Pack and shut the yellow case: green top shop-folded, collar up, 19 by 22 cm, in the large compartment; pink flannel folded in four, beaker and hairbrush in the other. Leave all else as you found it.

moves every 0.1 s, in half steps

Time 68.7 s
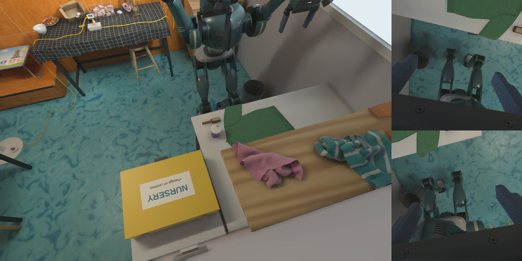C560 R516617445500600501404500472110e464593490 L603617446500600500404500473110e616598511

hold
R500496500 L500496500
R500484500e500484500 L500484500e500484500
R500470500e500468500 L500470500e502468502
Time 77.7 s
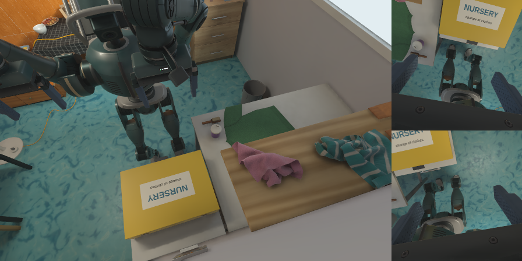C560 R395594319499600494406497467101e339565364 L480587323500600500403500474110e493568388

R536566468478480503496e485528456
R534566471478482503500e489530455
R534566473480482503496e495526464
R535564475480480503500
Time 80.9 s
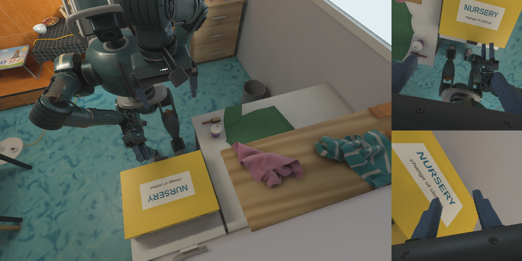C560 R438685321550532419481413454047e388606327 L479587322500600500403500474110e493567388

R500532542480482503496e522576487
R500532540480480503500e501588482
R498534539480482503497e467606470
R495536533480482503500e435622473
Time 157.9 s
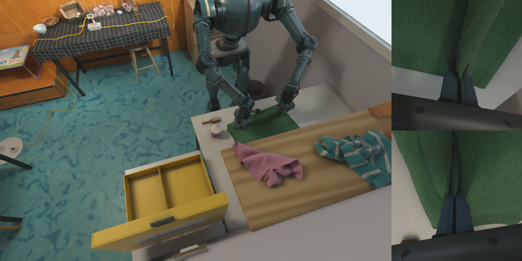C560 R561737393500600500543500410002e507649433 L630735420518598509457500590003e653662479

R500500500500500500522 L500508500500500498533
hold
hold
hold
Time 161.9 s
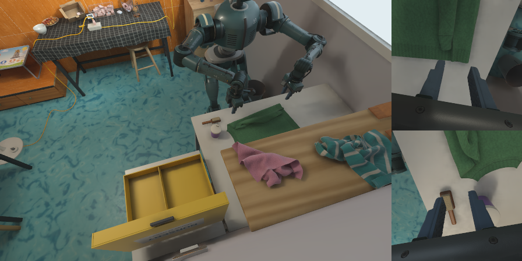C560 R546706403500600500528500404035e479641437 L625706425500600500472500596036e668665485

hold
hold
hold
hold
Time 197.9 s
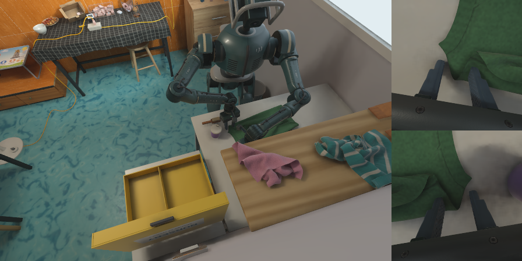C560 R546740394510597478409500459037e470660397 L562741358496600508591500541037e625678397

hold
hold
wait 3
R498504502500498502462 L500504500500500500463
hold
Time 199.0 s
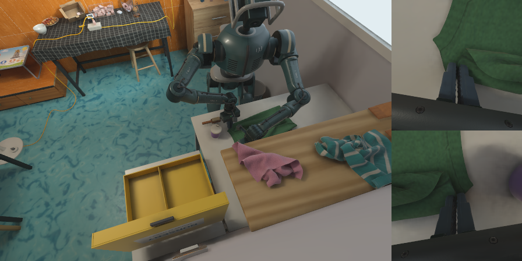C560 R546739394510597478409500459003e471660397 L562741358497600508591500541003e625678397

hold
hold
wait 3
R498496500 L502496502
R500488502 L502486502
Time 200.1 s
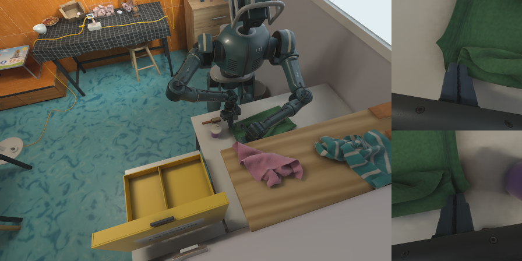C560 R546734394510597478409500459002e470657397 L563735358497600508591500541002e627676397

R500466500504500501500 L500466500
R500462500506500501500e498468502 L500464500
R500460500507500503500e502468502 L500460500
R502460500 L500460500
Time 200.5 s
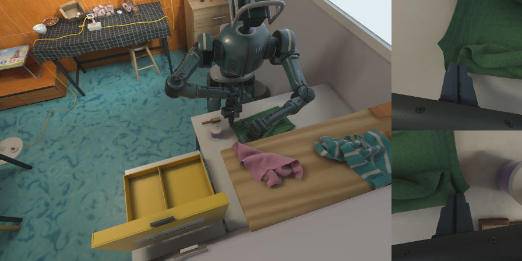C560 R546726394508598482409500459002e470651397 L563727358497600508591500541002e627672396

R500476500 L500476500
R500492500
hold
hold
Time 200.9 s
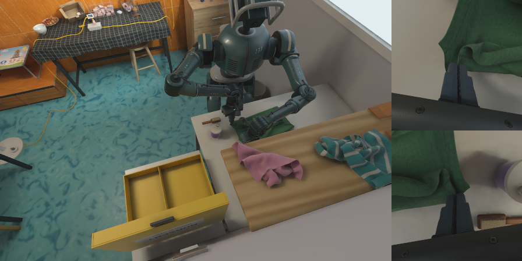C560 R546723394508598482409500459002e470649398 L563724358497600508591500541002e627671396

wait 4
R500500498
hold
R500500500
hold
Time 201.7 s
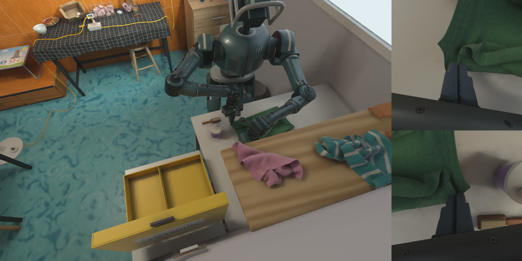C560 R546723394508598482409500459002e470649398 L563724358497600508591500541002e627671396

R500488500503500504500 L500488500498500502500
R498466498503502510500 L498466498497500507500
R498452498504502514500 L498450498496500511500
R498450500506500515500 L500448500496500511500e520476499
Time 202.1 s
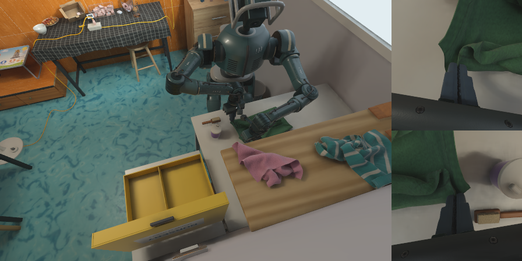C560 R546717394502599484409495460002e472645397 L562717358492600506591505541002e630669396

R502452500504500514500 L502452502496500511500
R506452501500500512500 L505452503496500511500
R511454506498500512500e534460497 L511454504496500511500
R517460508496500511500 L517460508498500510500
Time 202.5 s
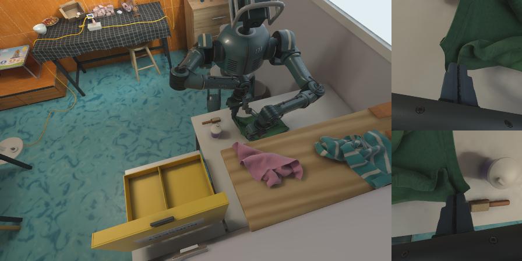C560 R547706395492599485410487459002e478637397 L563707359484599502590514541002e636665396

R528470512494500511500 L528472512496500511500
R541480518496500513500 L541482518496500511500
R554488522496500513500 L552488525496500513500
R560492525494500511500 L556492526496500513500
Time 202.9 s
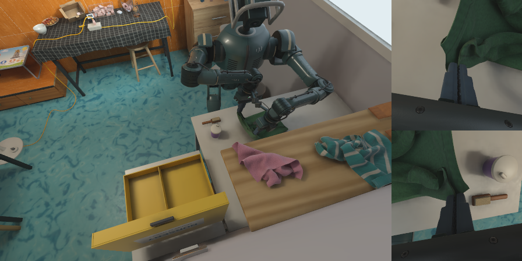C560 R556701398483597481411477460002e493632395 L572702362475597498589523540002e649666401

R556496526494500511500 L556496526496500511500
R550500523495500509500 L550500523495502509500
R543504520497500507500 L543504520497502507500
R539508518499500506500 L539508518499500506500
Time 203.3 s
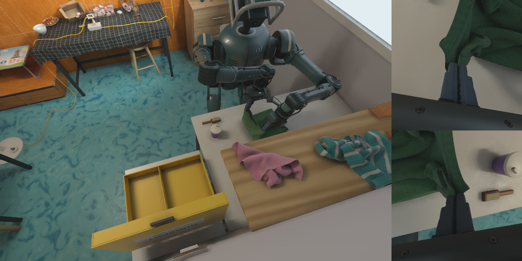C560 R567701404476594478413469461002e510631395 L583702368469595495587531539002e662668409

R537510517497500507500e556498510 L535510517497500507500
R534514513497500507500 L533514515497500507500e540506535
R524512511497500505500 L524512511499500506500
R509506505
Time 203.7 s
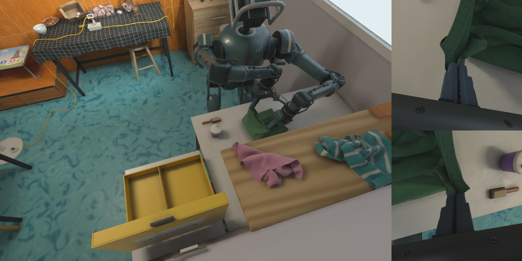C560 R574703407472593476415464462002e521631397 L590704371464593494585536538002e670670416

L502502500
hold
hold
hold
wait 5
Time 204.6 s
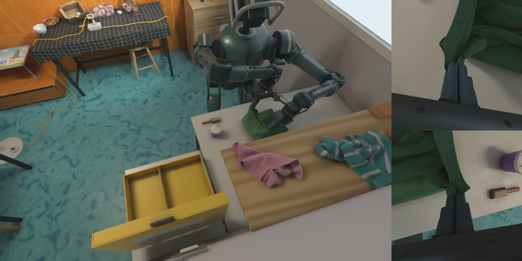C560 R574703407472593476415464462002e522631397 L591704371464593494585536538002e670670417

L498500498
R496500499 L496500499 B500501501
R491500497 L491500497498500500500 B499503502
R489500496 L489500496 B498504503
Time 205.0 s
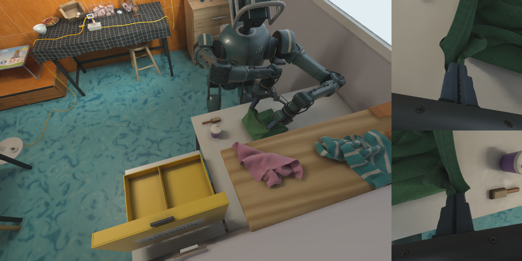C560 R574704407472593475415464462002e521631397 L590704371464593493585536538002e671670416

R487500496500502502500 L485500494500502500500 B498505504
R483500494 L481500493 B498507504
R481500493500502500500 L476500491500502500500 B498508505
R477500493500502500500 L474500492 B497509506
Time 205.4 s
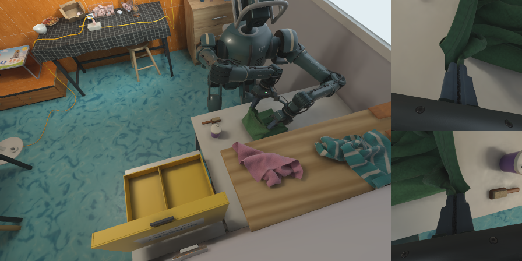C560 R575704407472593476415464462002e522631396 L591704371464593493585536538002e671671416

R473500492500504500500 L470498490500502502500 B497509507
R472498490 L468498489498504502500 B496510507
R470500490500504502500 L466500487498504500500 B496512508
R466500491500504502500 L464500487 B496513508
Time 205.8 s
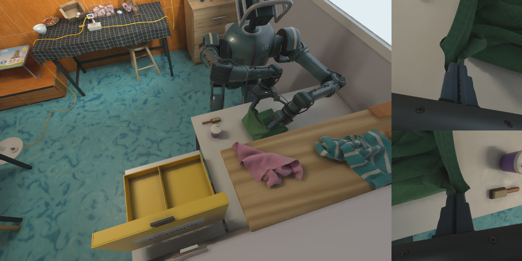C560 R575703407471593476415464462002e522631396 L591704371464593493585536538002e671671416

R466500489500504500500 L462500487500504500500 B496513509
R464500487500504500500 L457500486 B495513510
R462500489500504500500 L457500486500504500500 B495514510
R460500490500504500500 L457500486498504500500 B495515510
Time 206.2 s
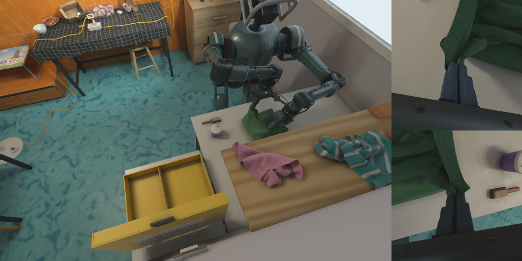C560 R575703407472593476415464462002e522631396 L591704371464593493585536538002e671671416

R459500486500504502500 L455500484498504500500 B495515510
R459500486500504502500e460494502 L453498483500504502500 B495515511
R460500488500504500500e458492504 L453498485500504502500 B495516511
R460500488500504500500 L453500485500504500500e461486480 B494516511
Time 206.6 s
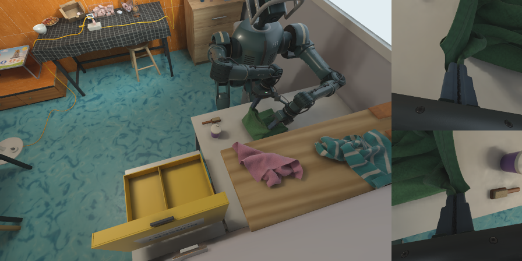C560 R575704407472593476415464462002e522630398 L591704371464593494585536538002e671670417

R458500488500504502500 L455500484498504500500e459488480 B494515510
R458498488500504500500 L453498485498504500500 B495515510
R459500486500504500500 L455500482500504500500 B495515511
R461500485500504502500 L457500484500504500500 B495515511
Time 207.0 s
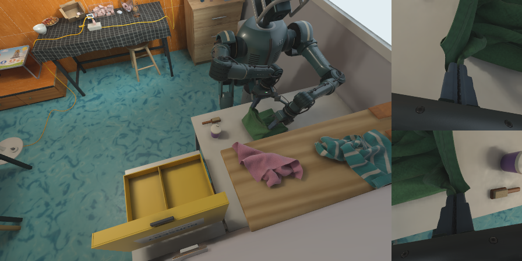C560 R575704407472593476415464462002e521630400 L591704371464593494585536538002e670668419

R462500489498504502500 L457500486498504500500 B495515510
R464500489498504500500 L457500486498504500500 B495514509
R466500489500504500500 L461500485 B495513509
R466500489500504500500 L464500487500502500500 B496512509
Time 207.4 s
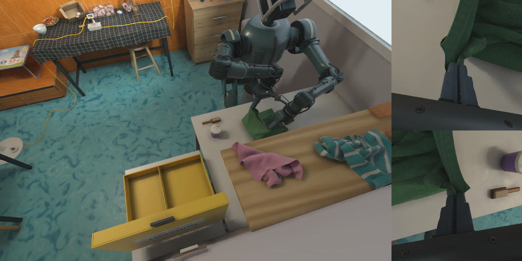C560 R576703407472593476415464462002e521631403 L592704371464593493585536539002e669667422

R468500491500504500500 L466500487500504500500 B496512508
R473500492 L468500489 B497511507
R474500492500502502500 L470498490498502500500 B497510507
R476500491 L474498490498502500500 B497509506
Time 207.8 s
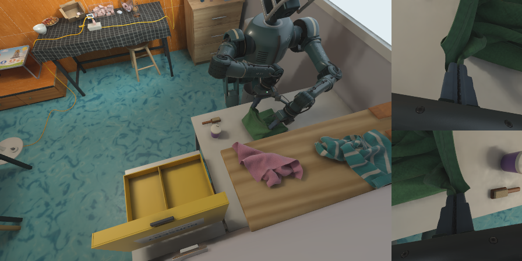C560 R576704407471593476415464462002e521631405 L592704371464593493585536538002e667666424

R479500493500502500500 L478500491500502500500 B497508505
R481500495 L481500493500502500500 B498506505
R485500496500502500500 L483500494 B498505504
R489500496 L487500496 B499504503
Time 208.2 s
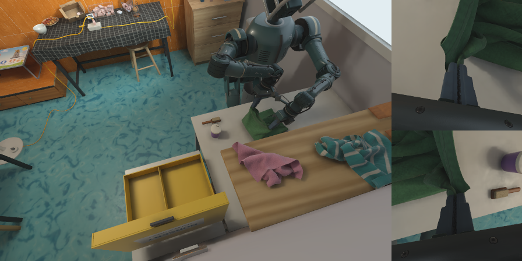C560 R576704407472593476415464462002e520632407 L592704371464593493585536538002e665666426

R494500499 L493500497 B499503502
R496500499 L495500497
R498500498500502500500 L498500500500502500500
R498500500
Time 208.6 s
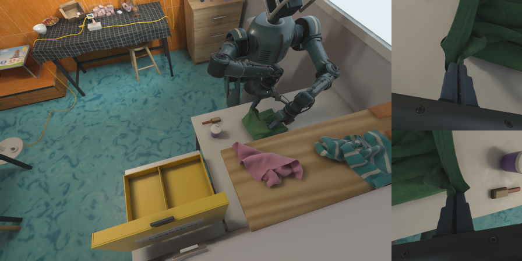C560 R576703407472593476415464462002e520632408 L592704371464593493585536538002e665665427

L500500500
hold
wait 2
R528508514497500509500 L528510512497500509500
R555518528492500515500 L554520526492500517500
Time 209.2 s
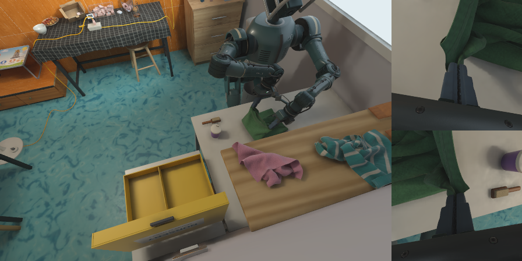C560 R578704408470592475415462463002e524632406 L594705372462592492585538537002e669667427

R565524531491498520500 L567526530491500522500
R561528529493498519500 L559528532493500519500
R557536528492500517500 L555536528494500517500
R556542526492500515500 L556542526494500517500
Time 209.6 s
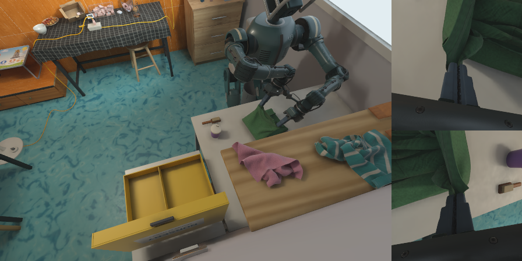C560 R591711415457585469422448465002e553635402 L607712378449585486578552535002e690679436

R552544523494500515500e604530509 L554544522492500517500
R545544520494500515500 L545544520492500515500
R539540516494500513500 L537540517494502513500
R530536514495500509500 L530536514496502511500
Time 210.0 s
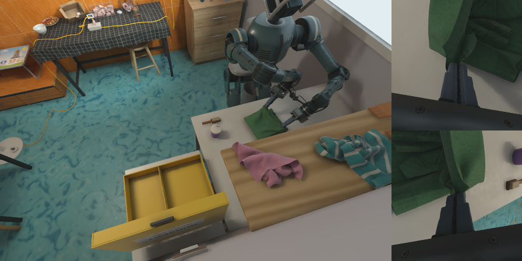C560 R602720419447577465429437468002e574642405 L618721383440578482571563532002e702688447

R526532512497500507500 L526532512497500509500
R522528511497500509500 L524528511497500509500
R517524508495498509500 L517524508497500509500
R511520504495498507500 L511520504497500507500
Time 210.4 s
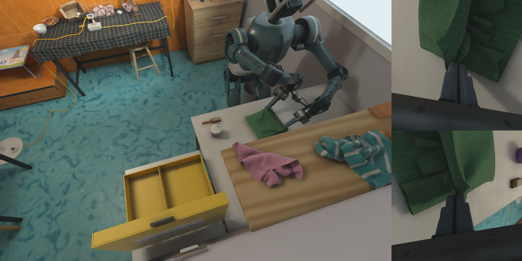C560 R607727421443573463433432470002e583648408 L623728385435573481567568530002e706693454

R505512503499500504500 L507512503e510502511
L502504500498500502500
hold
L500500500
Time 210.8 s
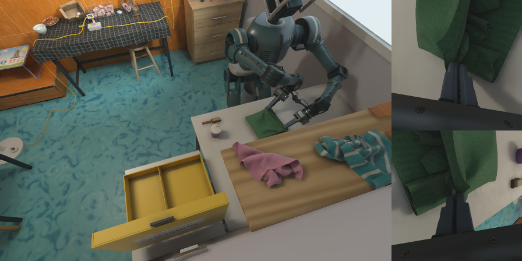C560 R608728422441572462434431470002e585650409 L624729386433572480566570529002e708694455

hold
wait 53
R515506506499500504500 L513506506499500504500
R528512512497500507500 L526512512497500507500
R530514514495500509500 L530514514495500509500
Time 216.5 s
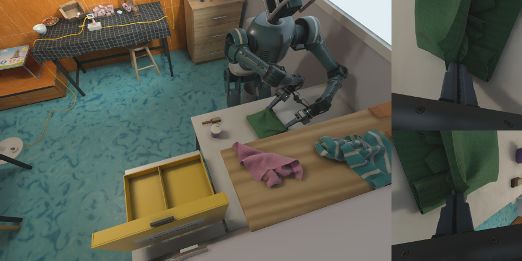C560 R611729423439570462436429471002e589652411 L627731387432570479564571528002e710695459

R526514512495500509500 L526512512497500509500
R522514511497500509500 L522514509497500509500
R519514507497500509500 L520514509495500509500
R515514506495500507500e518532515 L517514506495500509500e507508517
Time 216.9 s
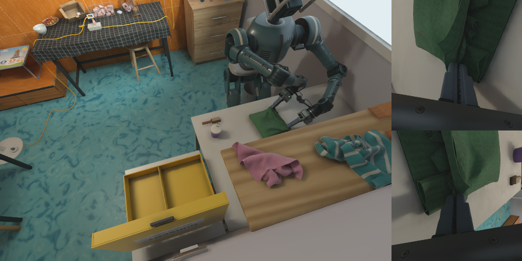C560 R616733425435564460441424473002e596657416 L632734389427564477559576526002e713698465

R513514506495500507500e507544509 L513514504497500507500e507508519
Re505532505 L507510503499500504500
R502502502
hold
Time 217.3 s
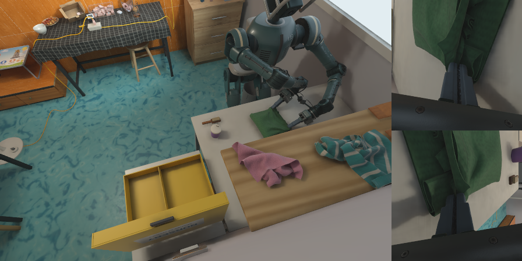C560 R617734426433561458444421475002e598663417 L634735390425561476556579525002e714699468

hold
hold
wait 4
R496472499505500491500 L496472499503500491500
R491444497508500483500 L491444497508500483500
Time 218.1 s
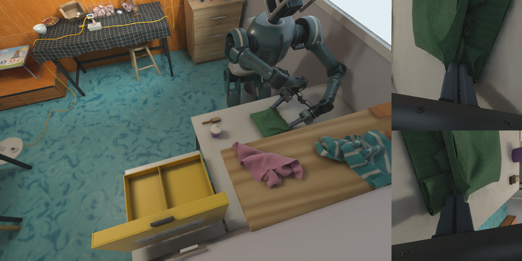C560 R617732426435564459441423474002e596661415 L633733390426563477558577526002e714697466

R487436494509500480500e455428468 L487434496509500478500e502474475
R485438492509500480500e454420476 L485438494509500480500e491454451
R483436492509500480500e446416480 L482436490511500478500
R478436491511502478500e437416483 L480436489511500476500
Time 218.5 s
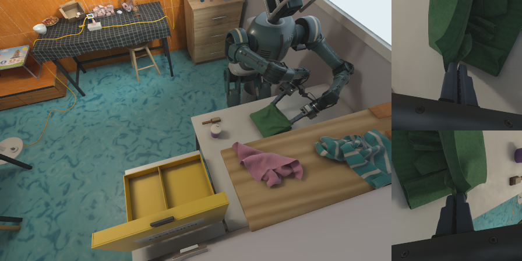C560 R614718424446576464430436469002e585644409 L630719388438576482570565531002e712687456

R478440491511502478500e434420490 L476440491511500476500
R478444491511500480500e428434490 L478444489511500478500
R478450491508500483500e432452492 L478450491508500483500
R480456491506500487500 L480458491504500487500
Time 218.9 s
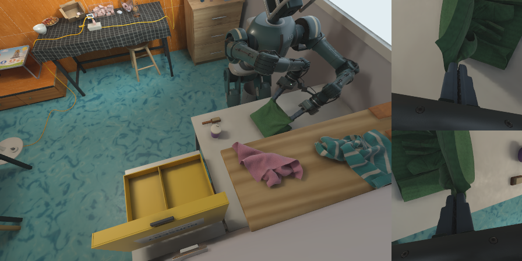C560 R609705422459586470421450465002e569629407 L625706386451586488579550535002e705676444

R485466492505500491500 L485468492504498489500
R489480496503500493500 L491478495505498491500
R507504503500500500500 L507502503500500500500
R526526510495500509500 L524526511496502511500
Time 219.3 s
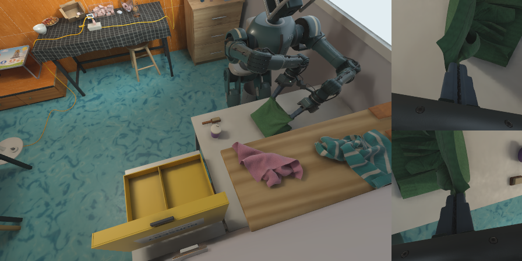C560 R607701422463589472419454464002e564627407 L623702386456589489581545537002e702672441

R539544516494500515500 L539546516494500515500
R543556518494500515500 L543554520494500515500
R539558516492500515500 L539558518492500515500
R533556515492500515500 L533556515492500517500
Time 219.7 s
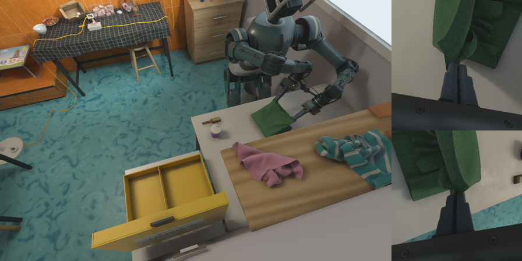C560 R616712425452582467425443466002e582635411 L632713389445582485575556534002e712682453

R528556512492500515500 L528556512492500517500
R524556511494500513500 L524556509492500515500
R517554508496498511500 L517554508496500511500
R511552504497498509500e528546514 L511552504497500509500
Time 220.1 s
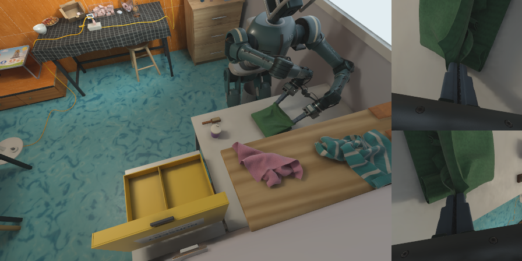C560 R621725428444574464432434469002e595645416 L637726392437575481569566531002e716690463

R507550503497500507500e517558506 L507550503497500507500
R505544503497500505500e506564499 L504544501497500505500
R500528502e502538500 L502526502
Re500516498 L500510502500500502500
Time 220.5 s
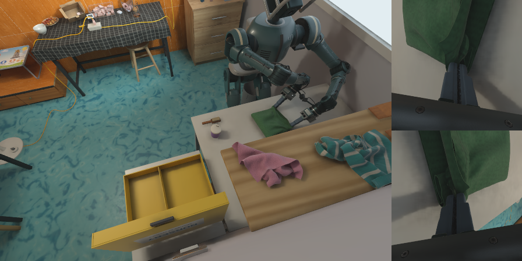C560 R622734428441572462434431470002e598657417 L638735392434572480566569530002e716695467

R500498500
hold
hold
R500500500
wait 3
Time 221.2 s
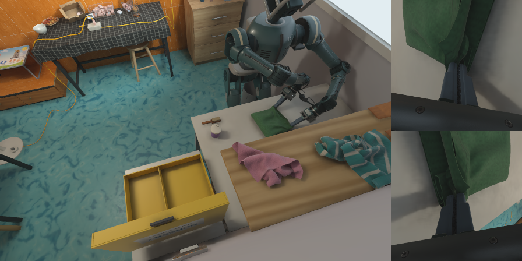C560 R622734428442572462434431470002e597657417 L638735392433572480566569530002e716694467

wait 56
R500502500 L500502500
R500504500502500498513 L500504498500500500514
hold
L500500500
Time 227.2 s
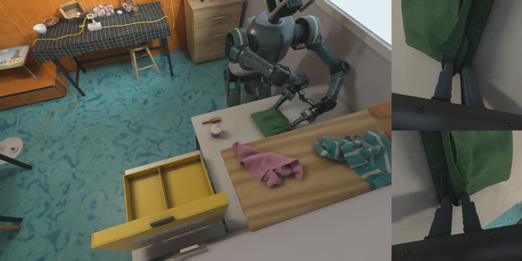C560 R622734428442573463433432470015e597657416 L638735392433572480566569530016e716694466

hold
R502500500500500498500 L502500502
R507500503503500493500 L507502503501500496500
R513502506504500489500 L513502506504500489500
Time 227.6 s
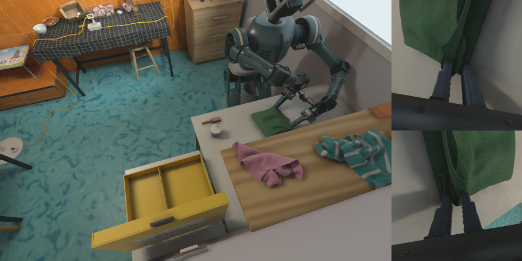C560 R623734429445575464431434469015e596657416 L639735393435574480567567530016e716694467

R520502509506500485500 L519502507506500487500
R524502511508500485500 L524502511506500487500
R526502510508500485500 L526502512506500485500
R526502512508500485500 L526500512506500485500
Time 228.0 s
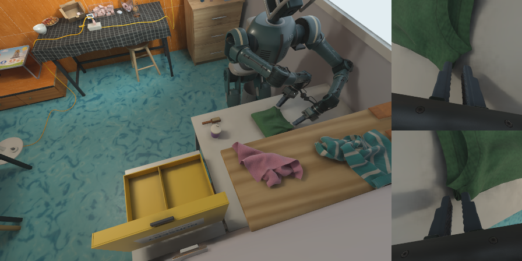C560 R629735431454583468424445466015e595657415 L645736395444581484574558533016e718691466

R522500511506500483500 L524500511508500485500
R520498509506500483505 L519498507508500483505
R513492504508500483500 L513492504509500480500
R509486503510500482508 L507488503509500480509
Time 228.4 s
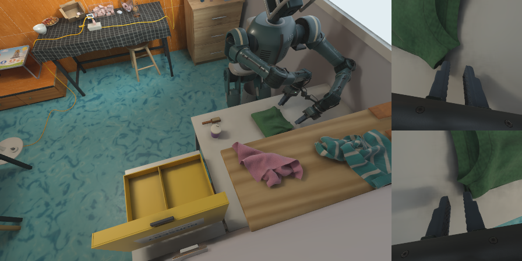C560 R632733433465590473418457463024e592656412 L648735397455589489581545537025e718688464

R506478501510500482500e471476482 L505478503509500480500
R504470501508500483505e467474481 L504468501509500478505e491468465
R502464502508500483500 L502464502509500478500
R500464500507500481507 L500464500509500480507
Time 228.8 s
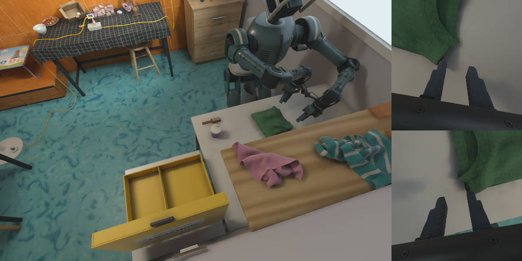C560 R633727433478595479413471461034e585652408 L649728397470595496587529539035e716682457

R495466497509500480500 L496466499509500480500
R489466494509500480506 L489466496511500478506
R480464491509500480500 L478464491511500478500
R472464488509500480507 L472462486509500480507
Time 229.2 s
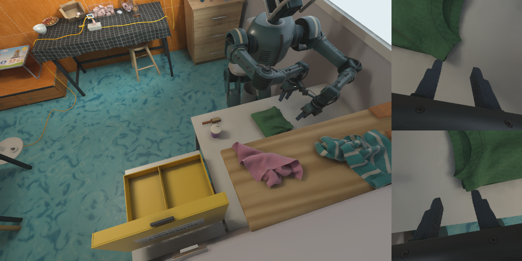C560 R630719432494599485410488459047e572648403 L646720395485599503591512541047e709676447

R465462485509500480500 L465462485509500480500
R463464485509500480500 L465464485507500481500
R476478491 L476476489504500487500
hold
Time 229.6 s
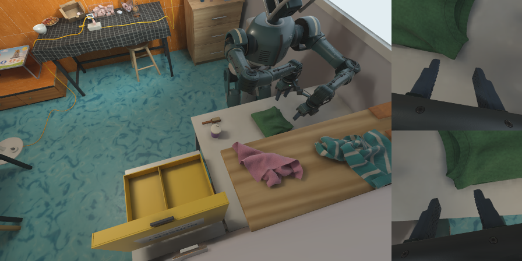C560 R623713429505599490409500459050e555647400 L639713393497600508591500541050e698670438

R502500500
R500500498500502500500
hold
hold
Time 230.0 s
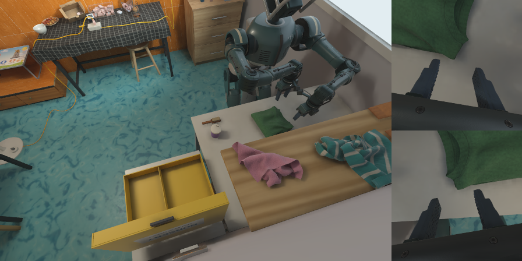C560 R624713429505599490409500459050e555647400 L640714393497600508591500541050e698670438

R499532496501500504500 L496530499498500502500
R495560493501500508500 L490560498495500505500
R495566491501500510500e514528498 L490568498495500507500
R495558493501500508500 L490560499495500507500
